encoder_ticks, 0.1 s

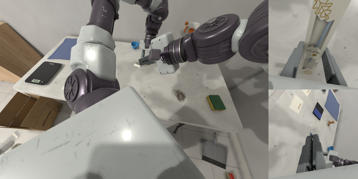R joints 93 -8 -63 106 -63 7 22, 269 281 288, -31 72 -62, 0 66 75, 3. L joints -50 131 26 91 -67 45 142, 419 407 107, -30 -23 -93, -41 91 -10, 42. Torso joints 588. Camera 93 60 543, 29 43 -86, 83 -56 0
3106,1958,1332,3257,1331,2125,2303,3,1477,3540,2346,3078,1283,2562,3664,42,588

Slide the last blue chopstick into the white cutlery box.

3129,1962,1387,3251,1294,2160,2498,0,1450,3569,2392,3068,1263,2587,3807,41,588
